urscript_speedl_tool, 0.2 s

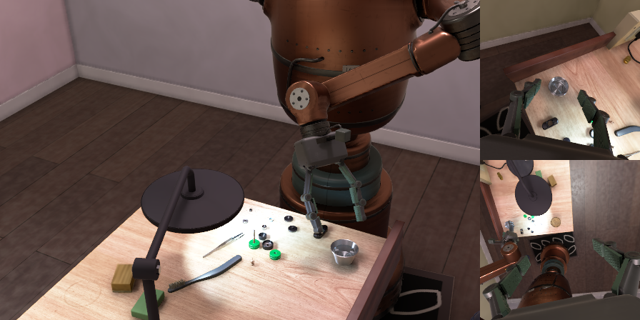R -142 361 1215, 0 100 0, -94 0 33, 138. L 184 792 1011, 22 79 -57, -94 0 -35, 90. Camera 883, -2 53 85, 100 3 0

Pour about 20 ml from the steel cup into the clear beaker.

speedl(in_tool([0.000, 0.000, 0.000, 0.00, 0.00, 0.00]), a=5) # right
rq_move(0) # right
speedl(in_tool([0.000, 0.000, 0.000, 0.00, 0.00, 0.00]), a=5) # left
rq_move(89) # left
